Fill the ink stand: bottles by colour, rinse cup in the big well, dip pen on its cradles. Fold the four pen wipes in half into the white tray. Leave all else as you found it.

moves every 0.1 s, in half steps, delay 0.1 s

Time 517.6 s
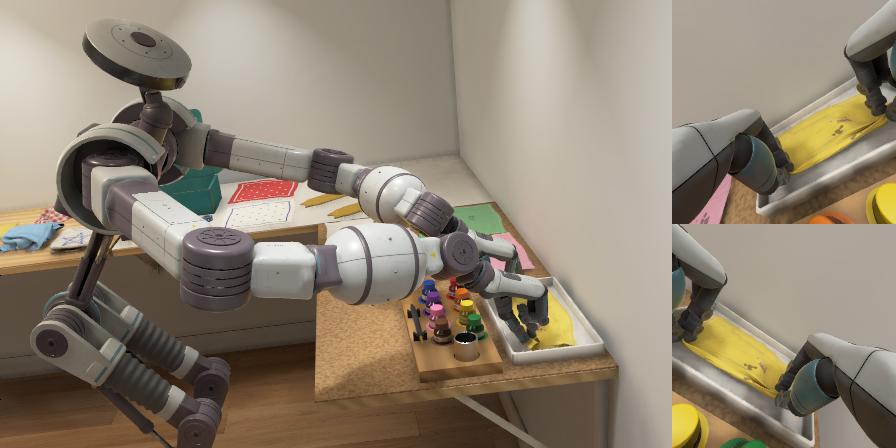C520 R577680552515599500599485504000t521547654i530565656m508555579e441604504 L576680601515599501401515494000t516451652i530440654m506433653e483624700

hold
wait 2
Rt502518494i499482493 Lt506486496i499509496m500502499
Rt501509496i498490496m500499504 Lt506495498i500500499m500498500
Rt500497499i496505499m500501509 Lt505506501i500488501m500492501
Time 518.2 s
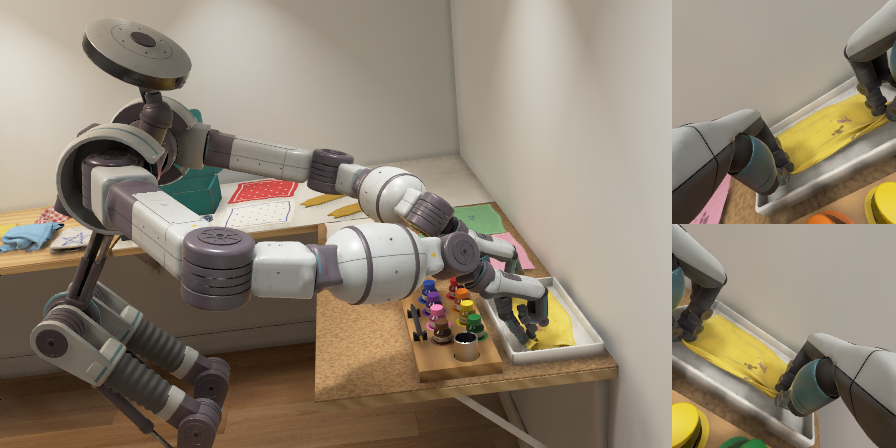C520 R577680552514599500599486504000t521547654i529565656m508555579e441604505 L576680601514599500401514494000t516451652i529440654m506432653e483624700

Rt500491499i495512499m500499513 Lt505511501i501481502m500490501
Rt502490500i496515499 Lt506512502i500482501m500491501
Ri497512500 Lt502508501i500487500m500496501
Ri499504500 Li500497499
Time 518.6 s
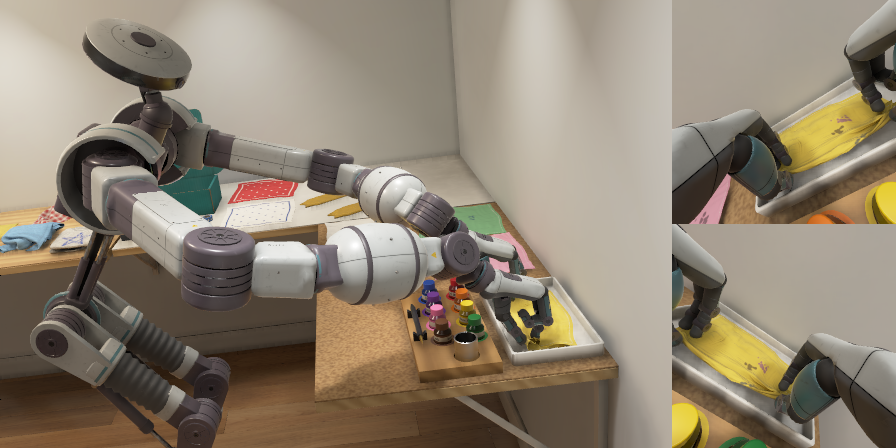C520 R577680552514599500599486504003t521541653i524575655m508554591e441604505 L576681601514599501401514494015t521459653i530425655m506423654e483624700

Rt500499500
Lt500502500
Ri500499500
Lt500502500
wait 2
R500496500 L500496500
R500490500 L498490499
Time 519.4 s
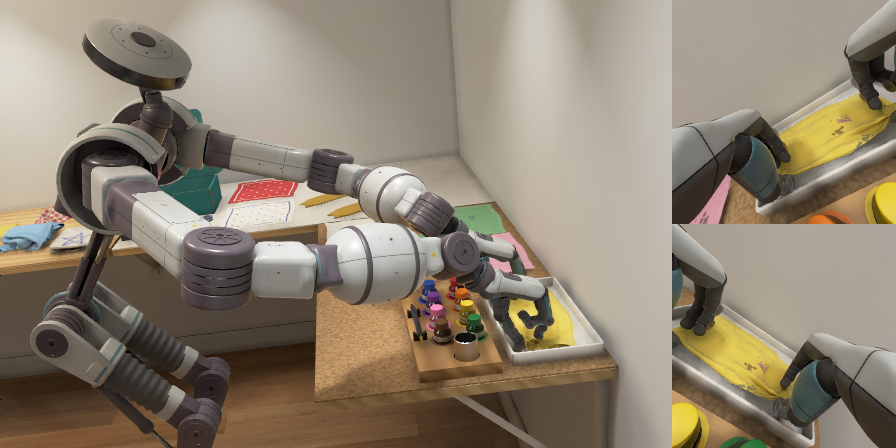C520 R577680552514599500599486504009t522537653i523579655m509554593e441604505 L576680601514599501401514494020t522463653i530421655m506422655e483624700

R498480499 L498480499
R497472501 L497472501t500499500
R497464503 L499462502e507478508
R498456505501502503500 L498456505499502502500e510472511
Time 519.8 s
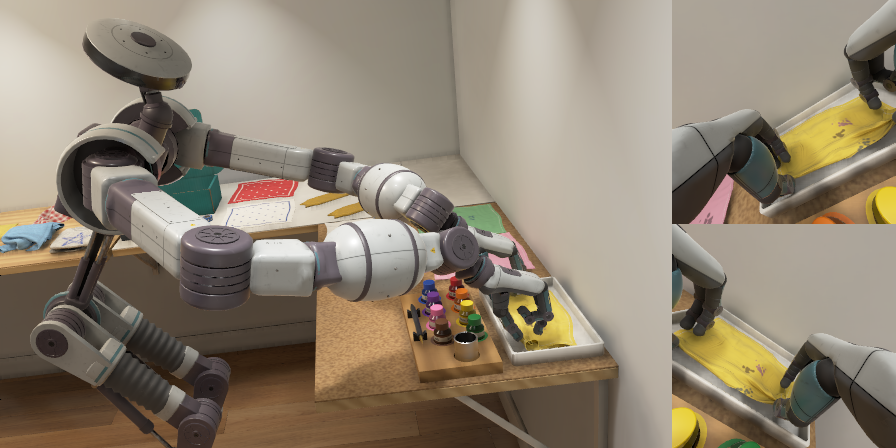C520 R576677552514599500599486504009t522537653i523578655m509554593e441603504 L575677601514599501401514494021t522464653i530421655m506422655e484623701

R498448510500502504500 L500448511500502504500
R499442517501502507500 L499444517501504507500
R499438526500502509500e517472510 L500438524500504509500
R499440537500502509500e519468511 L500438535500504509500
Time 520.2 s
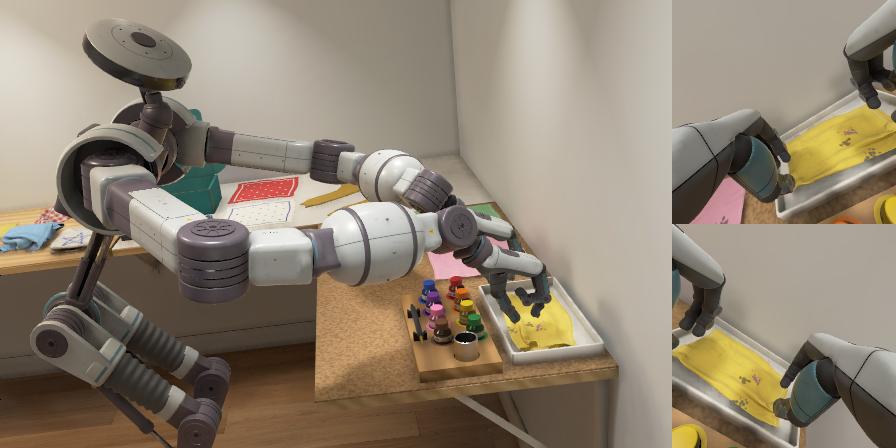C520 R576667554512599501599488503009t522537653i523578655m509554593e441599504 L575667603512599500401512496020t522462653i530421655m506422655e485618704

R498456554499502508500 L498454554499504508500
R496480568 L498480572e500492568
R500490579498500504500 L501492581500500504500
R500496579 L501498581
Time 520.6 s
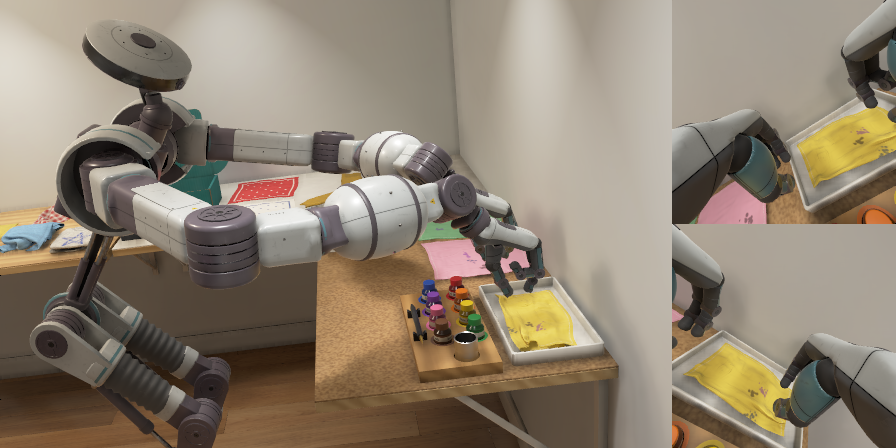C520 R575658564507600500600493501009t522537653i523578655m509554593e446595507 L574658613507600500400507498020t522462653i530421654m506422655e486614714

R498502578501500503500 L497502580
R499502576501500503500 L497502580499500502500e487502573
R497500580 L499500581e485498572
R497500580499500502500 L501498581499500502500e484498570
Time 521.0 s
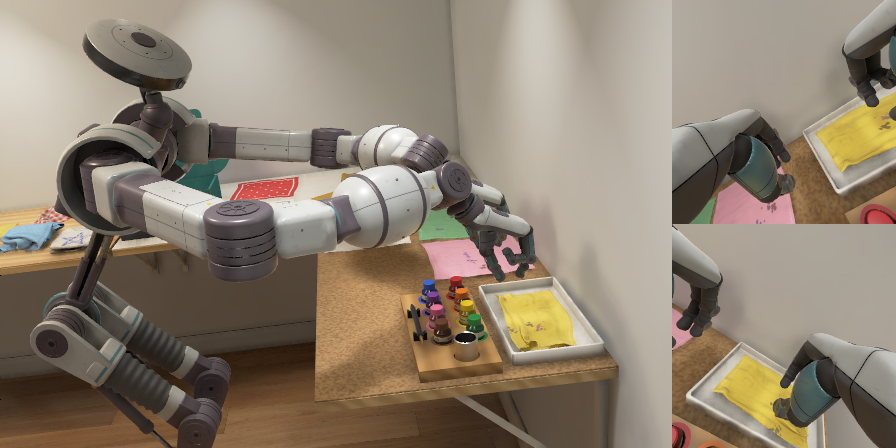C520 R575658580505600500600495501009t522537653i523578655m509554593e452595513 L574658630506600500400506498020t522462653i530421654m506422655e484614729

R497500580 L499500581500500504500e481502566
R498500578501500503500 L499500581e480500563
R498498578 L499500581e480496563
R498500578 L499502581501500503500
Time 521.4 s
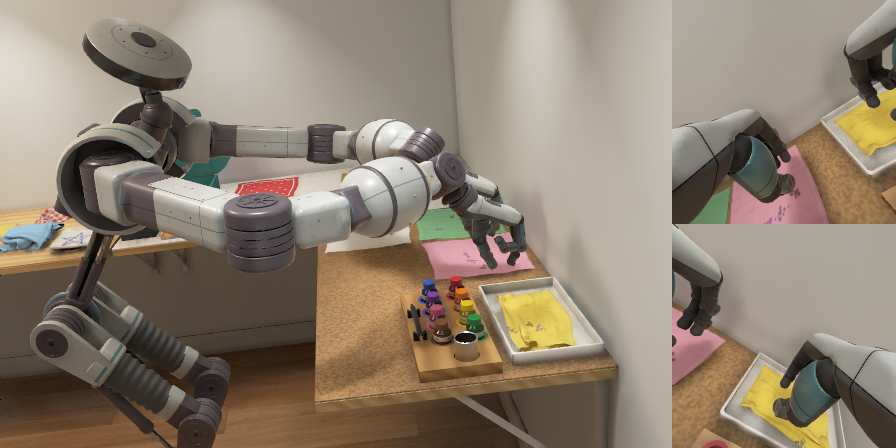C520 R575657596504600500600496501009t522537653i523578655m509554593e459595520 L574657647504600500400504498020t522462653i530421654m506422655e480614743

R497502580499500502500e534500542 L497502580
R498500578e535494544 L499498581499500502500
R498500578499500502500e534496546 L499500581499500502500
R498502578e535498549 L498502582
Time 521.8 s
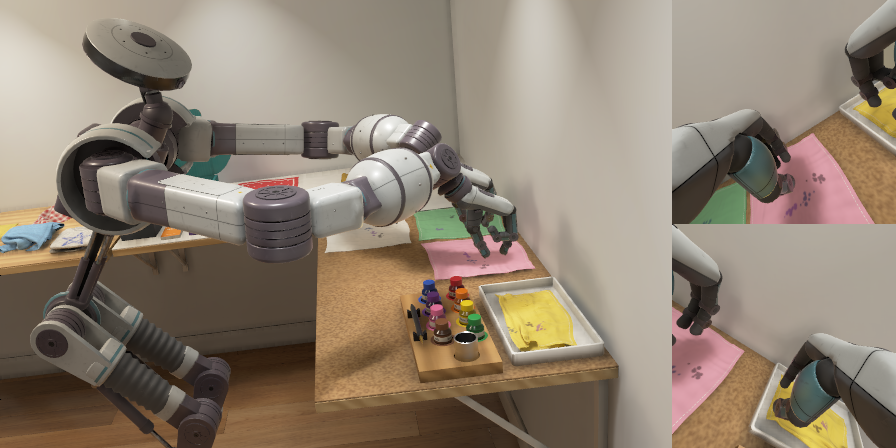C520 R574657612503600500600497501009t522537653i523578655m509554593e466595528 L573657663503600500400503498020t522462653i530421654m506422655e475614755

R498500578501498503500 L500500579501500503500
R497500575 L498500578
R497500569499500502500 L499498570499500502500
R498502563499500502500 L499500565499500502500e475492541
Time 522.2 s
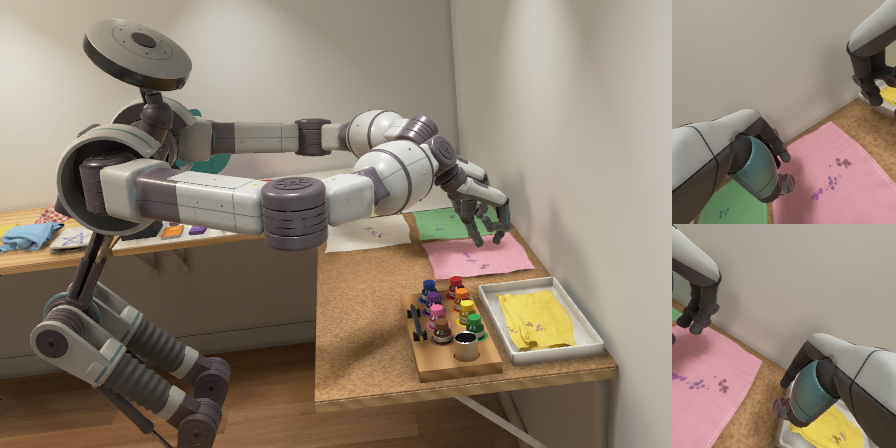C520 R574657628502600501600498502009t522537653i523578655m509554593e473596538 L573658680502600500400502498020t522462653i530421654m506422655e470614767

R498500554 L500500555
R499500546 L500500548
R499502537e515496529 L499502537501500503500
R499500530 L499500532
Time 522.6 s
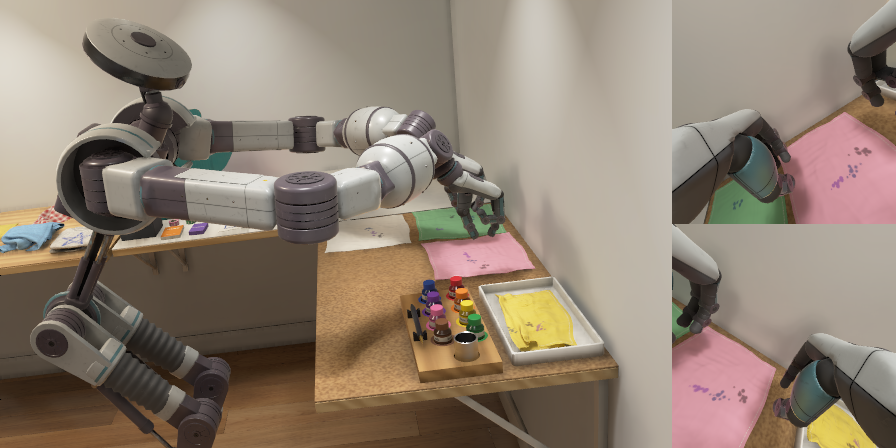C520 R573658640501600500600499502009t522537653i523578655m509554593e478596546 L573658691501600500400501498020t522462653i530421654m506422655e465613774

R499498522500500500500 L499498522
R498500514 L500500515
hold
hold
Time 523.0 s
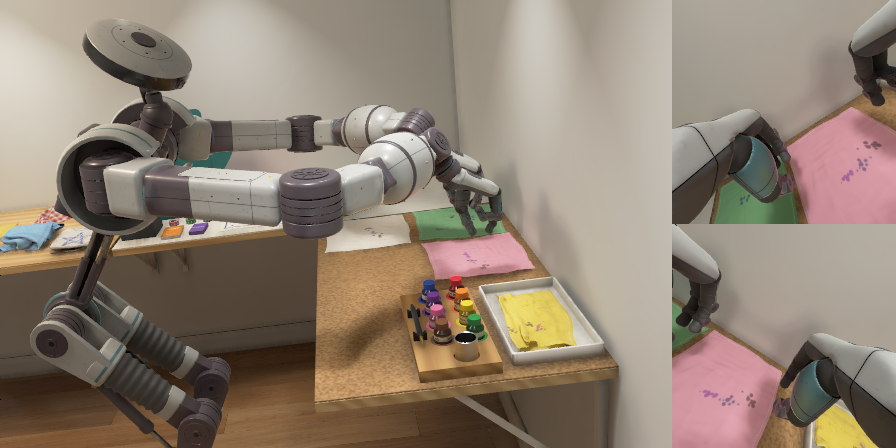C520 R573658644501600500600499502009t522537653i523578655m509554593e479596550 L573658696500600500400500498020t522462653i530421654m506422655e463613777

L500500500
R500500500
hold
Lt499505501i499493502m500504497
Lt499521503i497476503m501517482
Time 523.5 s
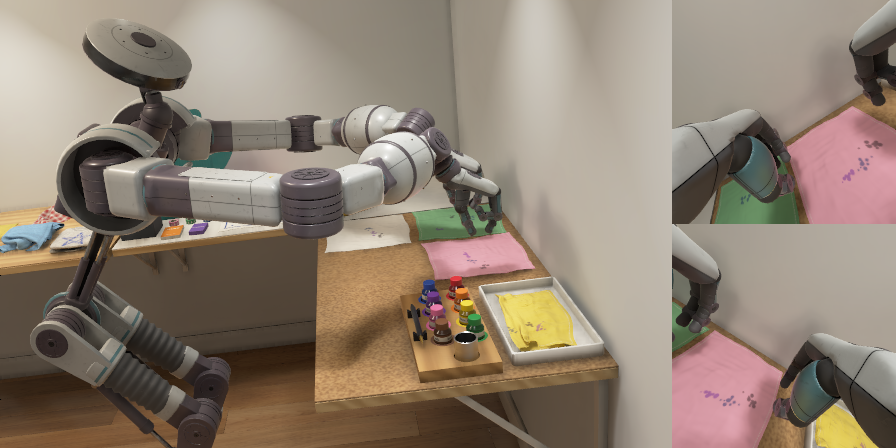C520 R573657645501600500600499502009t522537653i523578655m509554593e480596550 L573658697500600500400500498020t522462653i530421654m506422655e463613777

Lt500536502i495461501m502525459
Lt501541499i494461497m502518449
Lt501529497i494474496m501506463
Lt500519496i496486496m501501481
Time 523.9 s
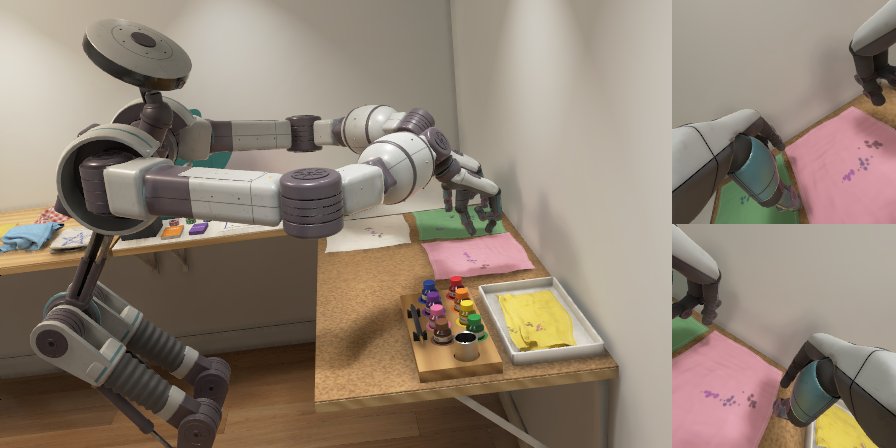C520 R573657645501600500600499502009t522537653i523578655m509554593e480596550 L573658697500600500400500498058t521495656i525385657m508447616e463613777

Lm500501493
Li500498499m500500494
hold
hold
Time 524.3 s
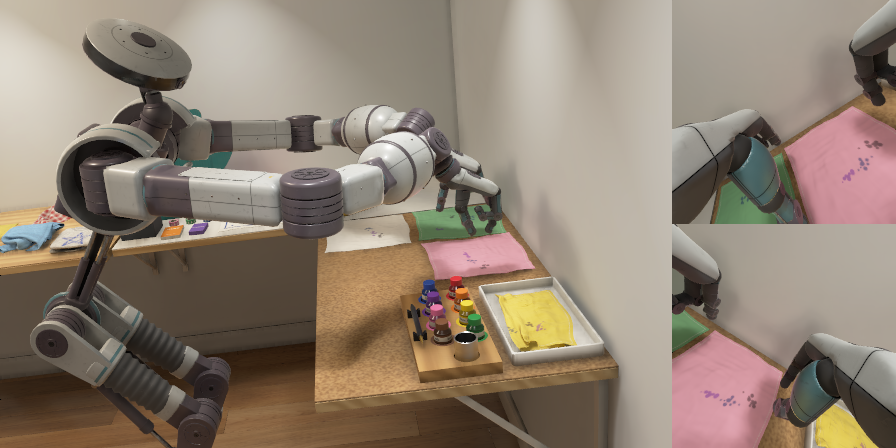C520 R573657645501600500600499502009t522537653i523578655m509554593e480596550 L573658697500600500400500498081t521513652i521375654m508447595e463613777

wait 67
R500504500t500496500i500504500 L500504500t500492501i499504500
R500508500t500493500i499508500 L500508500t500489501i499507500
R500514500t500490500i499510500 L500514500t500487501i500509500
R501516498 L500516500t500488500i500507499
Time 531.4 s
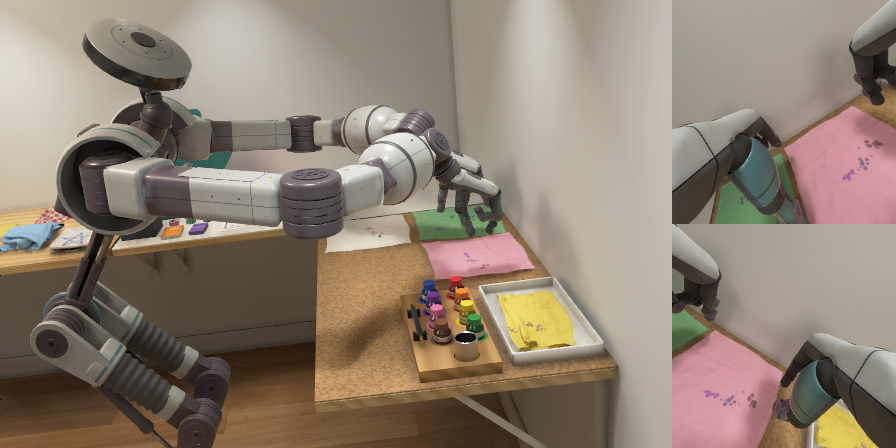C520 R573658645501600500600499502013t521534653i523582655m509554593e480596550 L573658697500600500400500498073t521507653i521381656m508446593e463613777

R501518498i499504500 L500518500t500489500i500507499
R501518498 L500518500t500489500i500508500
R500518500 L500518500t500489500i500510500
R500520500 L500518500t500488500i500511500
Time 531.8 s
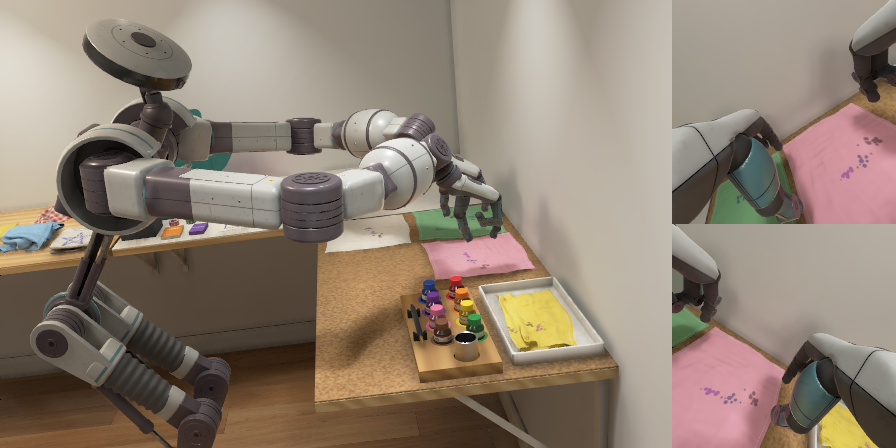C520 R573661645501600500600499502024t521527653i522589655m509554593e479598550 L573661697500600500400500498056t521495653i521389655m508446593e462615777

R500520500 L500518500t500489500i500511500e497502503
R501520498499500502500 L500520500t500490500i500511500
R501518498 L499518502t500491500i501510500
R501518498 L500520500t500498500i500505500
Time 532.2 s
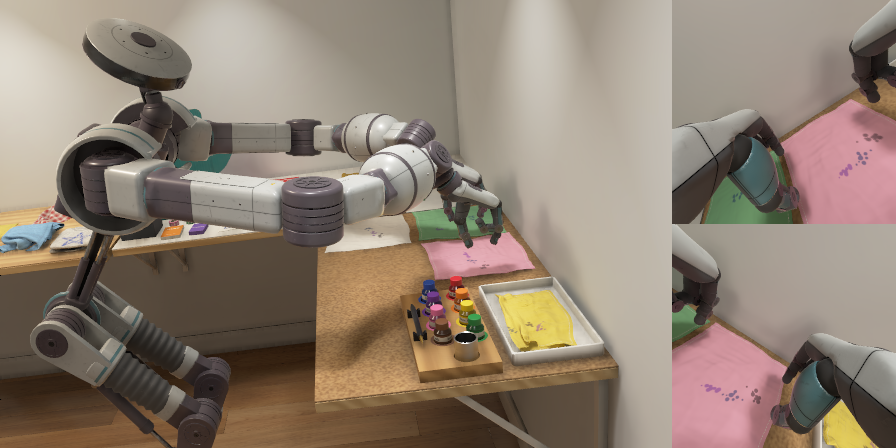C520 R573665645500600500600500502024t521527653i522589655m509554593e479600551 L572665697500600500400500498037t521481653i521402655m508446593e462616777

R500518500e501504503 L500520500t500498500i500504500
R500518500e500502500 L500520500t500498500i500502500
R500518500 L499518502t500498500i500505500m500500499
R501520498 L499518502t500500501i500501500m500499500
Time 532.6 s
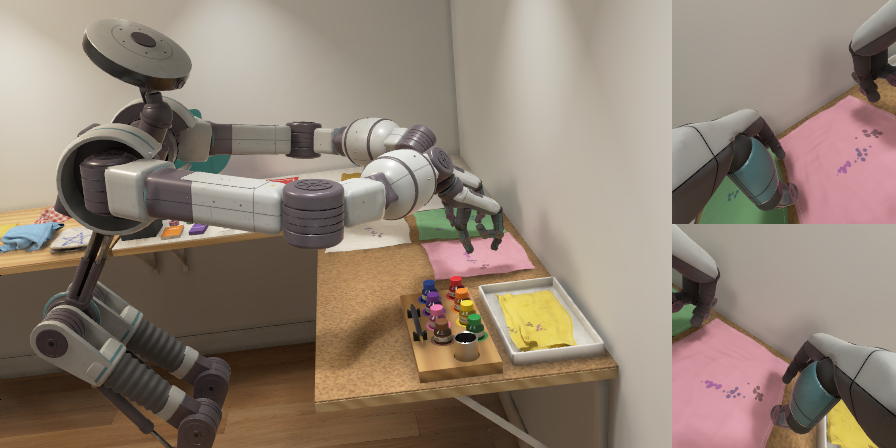C520 R573670645500600500600500502024t521527653i522589655m509554593e479601551 L572670697500600500400500498027t521476653i522410655m508446593e462618776

R501518498 L500518500t500499500i500501500
R501520498 L500518500i500499500m500500501
R500520500 L500518500
R500520500 L500518500
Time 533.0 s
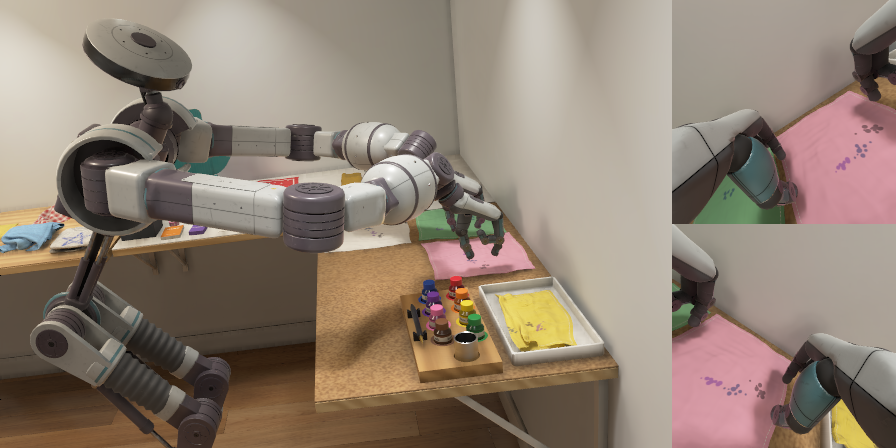C520 R573673644500600500600500502024t521527653i522589655m509554593e479603551 L572673697500600500400500498025t521474653i522411655m508445593e461620776

R500518500 L498520499
R500518500 L498520499
R500518500 L500518500e497502501
R500518500 L503516499
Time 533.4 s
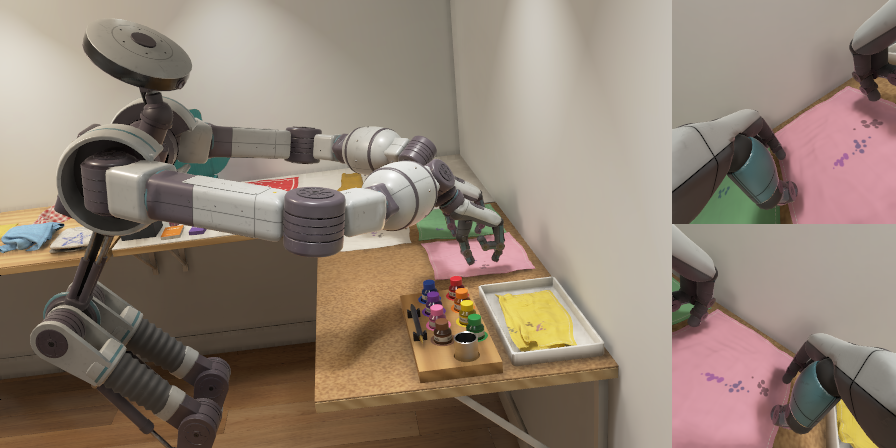C520 R573677644500600500600500502024t521527653i522589655m509554593e479606552 L572677697500600500400500498025t521474653i522411655m508446593e461622776

R500514500 L503512499498500499500
R498512499 L500512500
L499506502
hold
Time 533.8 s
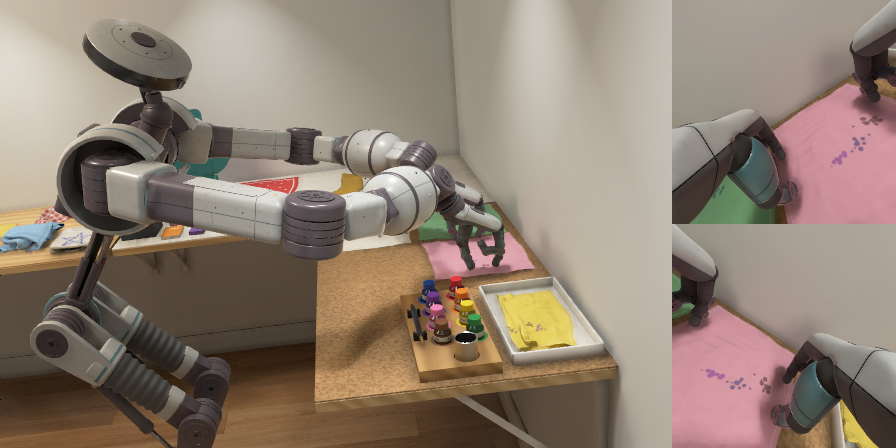C520 R573680644500600500600500502024t521527653i522589655m509554593e479607552 L572680697500600499400500498025t521474653i522411655m508446593e461622776

hold
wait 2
R502504501 L500504500
R502506501 L500506500
R499508502 L500508500
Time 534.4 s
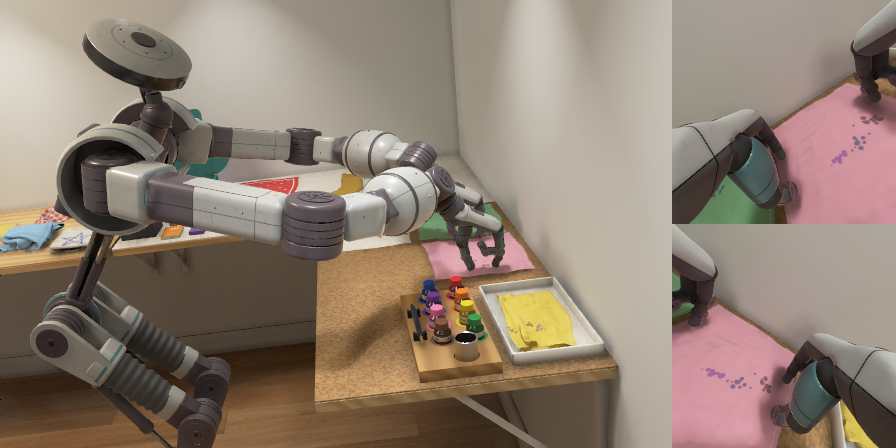C520 R573681644500600500600500502024t521527653i522589655m509554593e479607552 L572681697500600499400500498025t521474653i522411655m508446593e461623776

R500506500 L500508500
R500508500 L500508500
R500508500 L500506500
R499508502 L500506500
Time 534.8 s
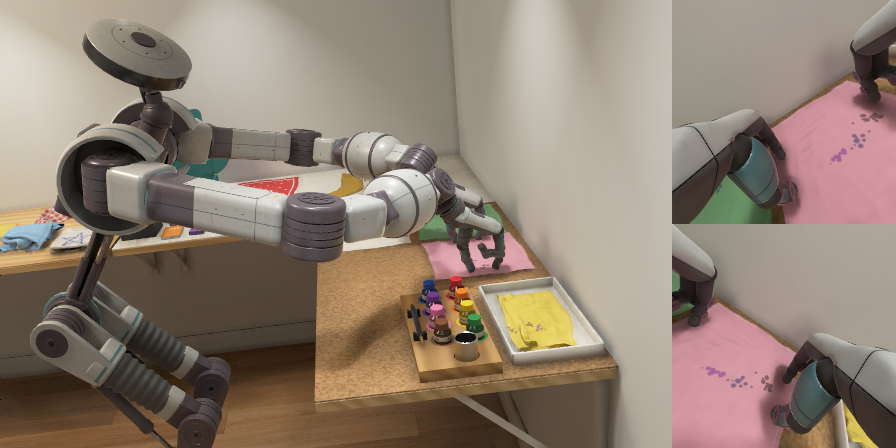C520 R573682644500600500600500502024t521527653i522589655m509554593e479608552 L572682697500600499400500498025t521474653i522411655m508446593e460623776

R500506500 L500508500
R500506500 L500510500
R500508500
R500512500
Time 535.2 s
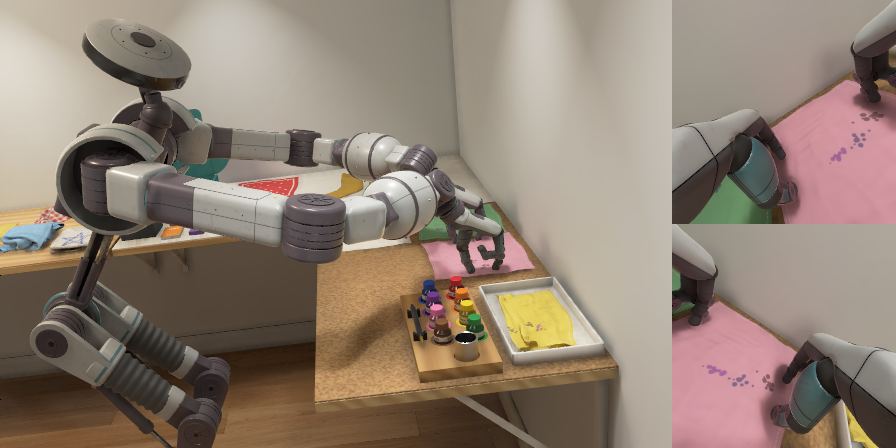C520 R573683644500600500600500502024t521527653i522589655m509554593e479609552 L572683697500600499400500498025t521474653i522411655m508446593e460624775

L500508500
hold
Rt500499501
Li500500499
hold
Rt500502500i500499500 Lt500499501i500503500
R500510500t500505500i500495500 Lt500496500
Rt500506500
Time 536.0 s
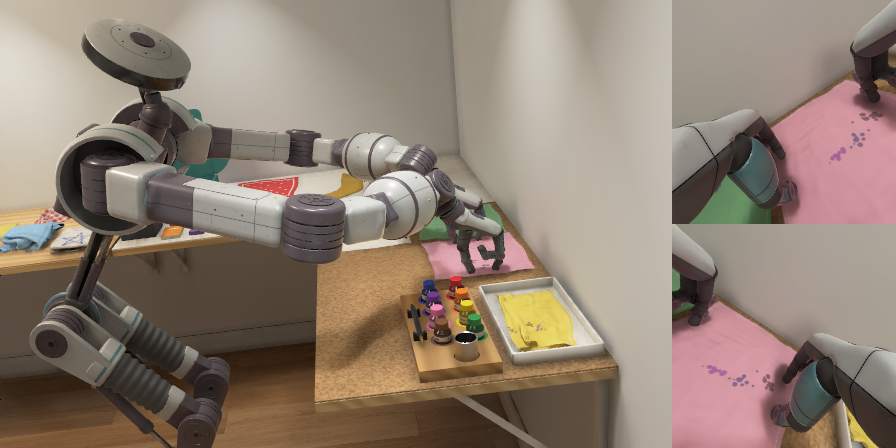C520 R573683644500600500600500502024t521527653i522589655m509554593e479609552 L572683697500600499400500498024t521473653i522411654m508446593e460624775

Lt500495500i500505500
Rt501501500i501494500 Lt500495500i501505500
Ri501495500 Lt500495500i501506500
Ri501495500 L504510500t500499500i501506500
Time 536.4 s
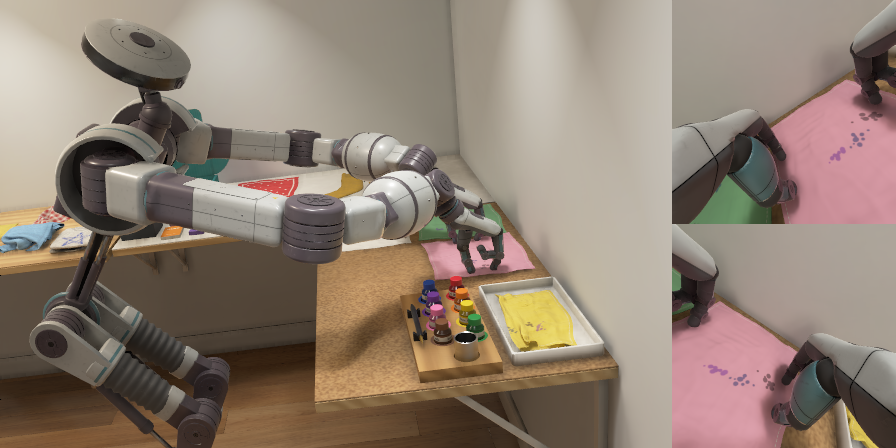C520 R573683644500600500600500502020t521529654i522585655m509554592e479609552 L572683697500600499400500498020t521471654i522415655m508446593e460624775

R503510499i501494500 Li500506500
Ri500493500 Li500506500
Rt500502499i501493499 L500510500i500507499
Ri501491499 Li501508499
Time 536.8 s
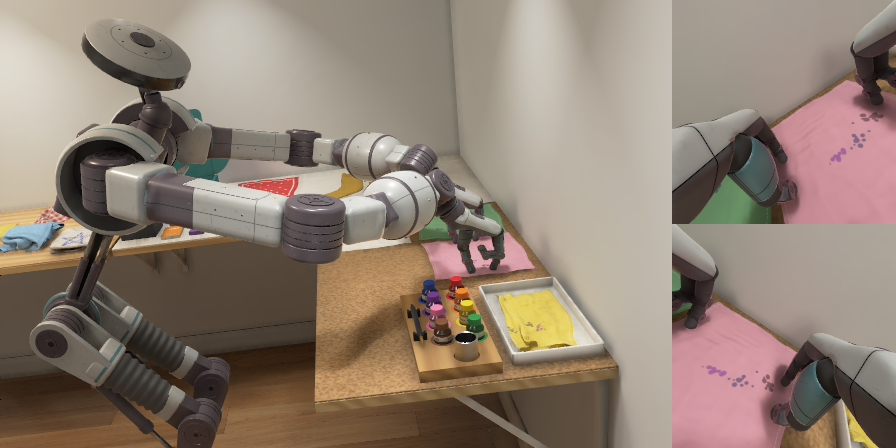C520 R574683644500600500600500502019t521528654i523582656m509554593e479609552 L572683697500600499400500498020t521473654i523419655m508446593e461624775

Ri501491499 Li501508499
L502508501i501505500
Ri501491499 L502508501i500504500
Ri501490499 Li500504500
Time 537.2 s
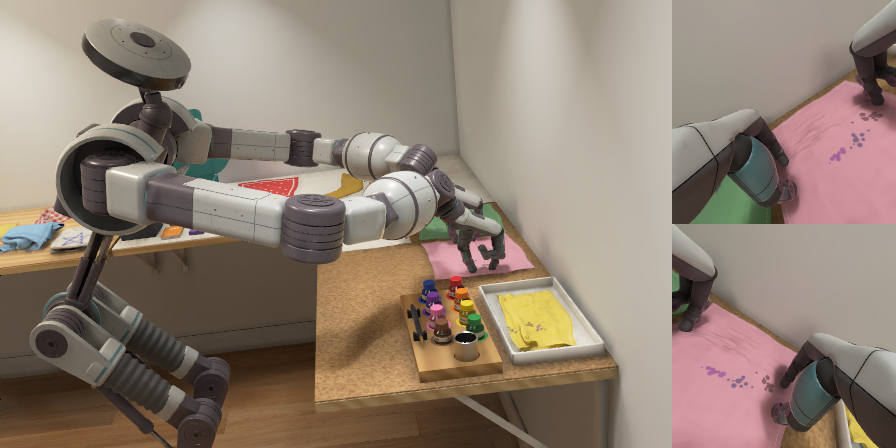C520 R574683644501600500600499502016t521530653i523579656m509554593e479609552 L572683697500600499400500498015t521472654i524427655m508446593e460624775

Li500505500
Ri502488498 Li501506500
Ri502488498 Li501507499
Ri502489498 Li501508499
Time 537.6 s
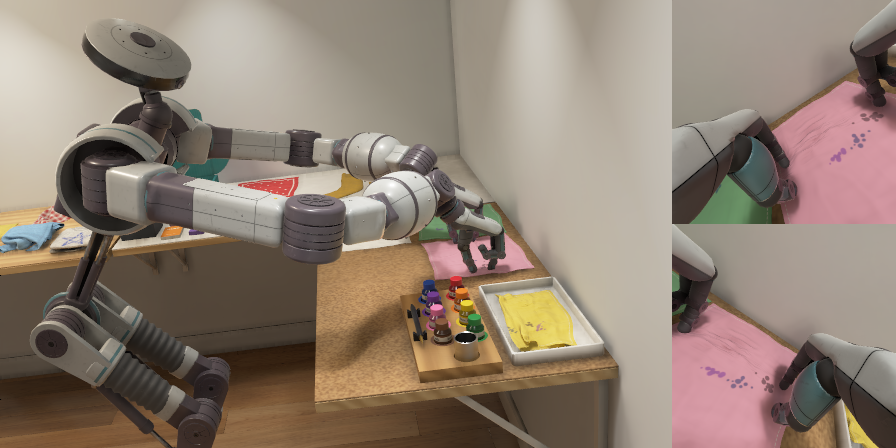C520 R574683644501600500600499502014t521530653i523575657m509554593e479609552 L572683697500600499400500498014t521472654i524430656m508446593e460624775

Ri502489498 Li501508498
Ri501490498 L500510500
Rt500501500i501493498 Lt500494499i500500499
Rt500505500i501493498 L502508501t501491498i501502499m500500498
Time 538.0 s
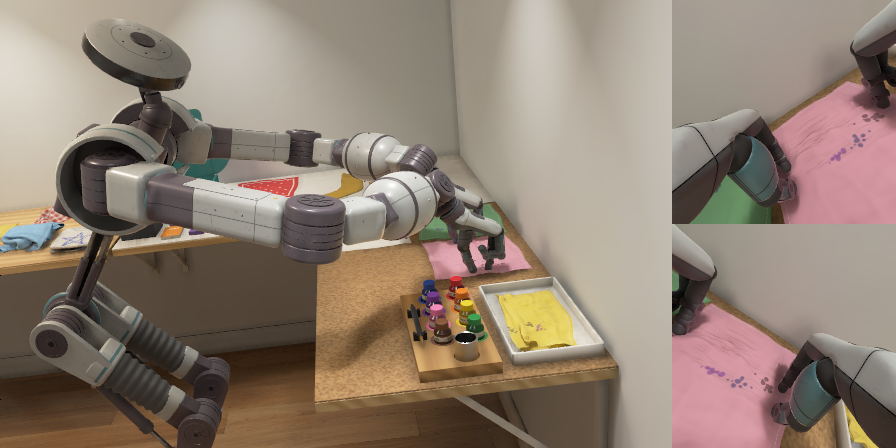C520 R574683644501600500600499502011t521530653i525569656m509554593e479609552 L572683697500600499400500498009t521471654i525437654m508446593e460624775

Rt500509499i501491497m500500497 Lt501487498i501505499m500501496
Rt501510498i502489496m500499496
Ri502490497 Lm500500496
Rt501507499m500500496 Lt501491499i501504499m500500496
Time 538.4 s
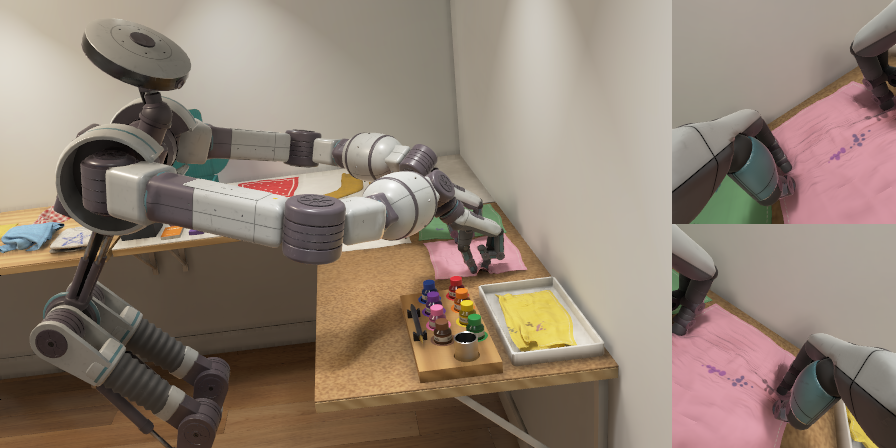C520 R573683644500600500600500502001t521535653i526559653m509554590e479609552 L572683697500600499400500498000t521465653i526441653m508447590e460624775

R503508499m500500496 Lt501491498i501505498m500500496
Rt501508499i501495498m500500496 L502508501t501490498i501506498m500500496
R502510501m500500496 Lm500500496
Rt501509499m500500496 Lm501500496
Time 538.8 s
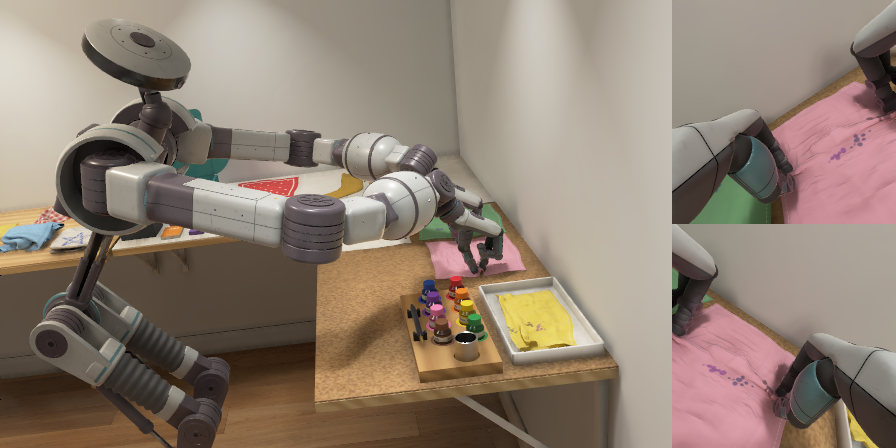C520 R573683644500600500600500502000t522537653i527557653m509554585e479609552 L572683697500600499400500498000t522463653i527443653m508447585e460624775

Rm500500496 Lm501500496
Rm500501497 L504510500m500499497
Rt501509498m500501498
R503512499m500502498 Lm500498498
